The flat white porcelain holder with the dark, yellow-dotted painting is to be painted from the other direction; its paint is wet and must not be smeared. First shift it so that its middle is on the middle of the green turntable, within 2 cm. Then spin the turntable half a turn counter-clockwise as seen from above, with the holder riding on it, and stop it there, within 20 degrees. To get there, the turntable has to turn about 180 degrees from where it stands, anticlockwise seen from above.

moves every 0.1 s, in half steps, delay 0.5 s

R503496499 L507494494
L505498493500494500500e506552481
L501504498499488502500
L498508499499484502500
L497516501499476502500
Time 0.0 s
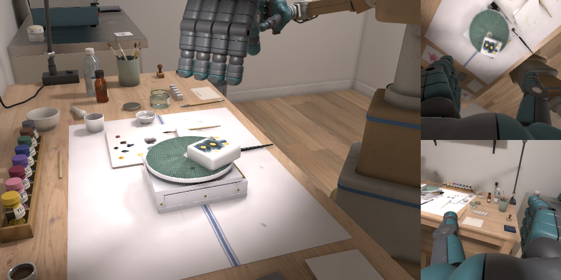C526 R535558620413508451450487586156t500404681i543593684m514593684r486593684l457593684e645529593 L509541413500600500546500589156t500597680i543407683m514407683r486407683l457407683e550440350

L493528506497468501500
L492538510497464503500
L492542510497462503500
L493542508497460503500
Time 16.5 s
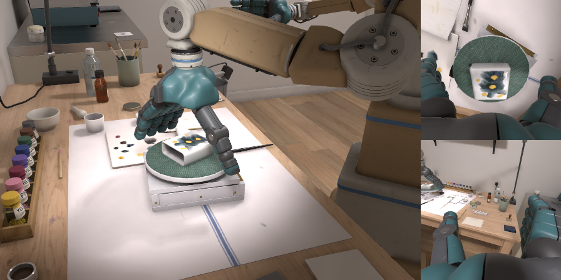C526 R535558620413508451450487586156t500404681i543593684m514593684r486593684l457593684e646529593 L487592422500600500567500426156t500623661i543380666m514380666r486380666l457380666e559534380

L522432498496520526500
L525442497494520530500
L524454499495518528500
L524466499495514524500
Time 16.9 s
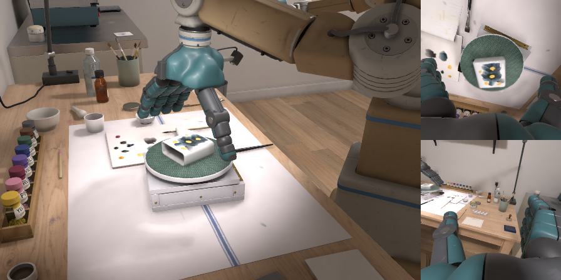C526 R535558620413507451450487586156t500404681i543593684m514593684r486593684l457593684e646529593 L488581422491600500557505418156t500623661i543380666m514380666r486380666l457380666e560530373

L516480498496510516500
hold
hold
hold
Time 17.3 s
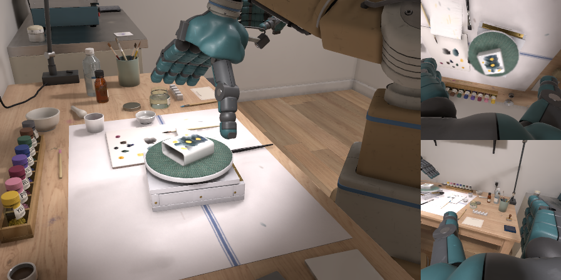C526 R535558620413508451450487586156t500404681i543593684m514593684r486593684l457593684e645529593 L492567422470596500542513410156t500623661i543380666m514380666r486380666l457380666e565522361

L501496498
hold
hold
hold
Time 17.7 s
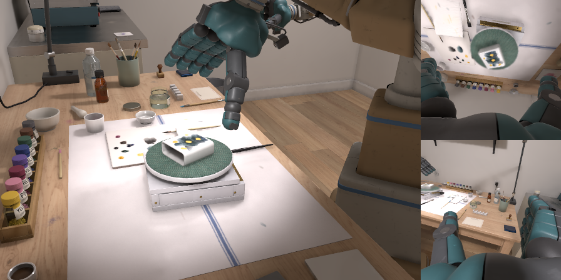C526 R535558620413508451450487586156t500404681i543593684m514593684r486593684l457593684e645529593 L496562422459591500533515407156t500623661i543380666m514380666r486380666l457380666e570519357

hold
hold
hold
hold
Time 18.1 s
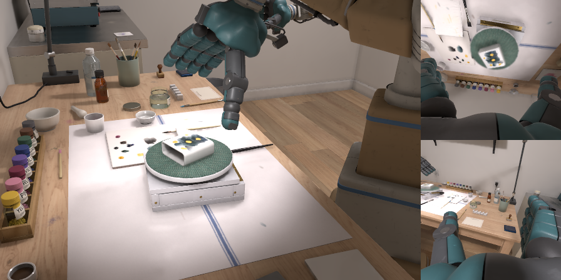C526 R535558620413508451450487586156t500404681i543593684m514593684r486593684l457593684e645529593 L495562422459591500534515407156t500623661i543380666m514380666r486380666l457380666e570519357

hold
hold
hold
hold
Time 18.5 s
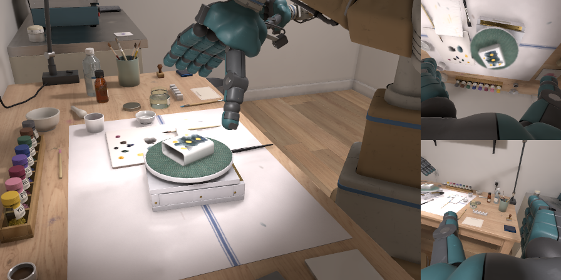C526 R535558620413508451450487586156t500404681i543593684m514593684r486593684l457593684e645529593 L495562422459591500534515407156t500623661i543380666m514380666r486380666l457380666e570519357

hold
hold
hold
hold
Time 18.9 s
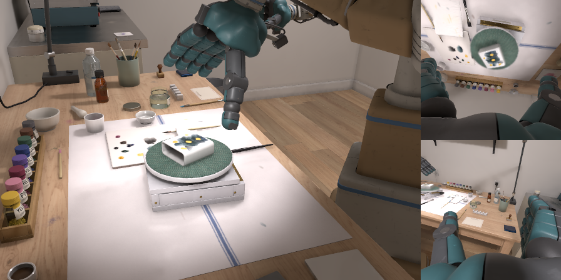C526 R535558620413508451450487586156t500404681i543593684m514593684r486593684l457593684e645529593 L495562422459591500534515407156t500623661i543380666m514380666r486380666l457380666e570519357

done
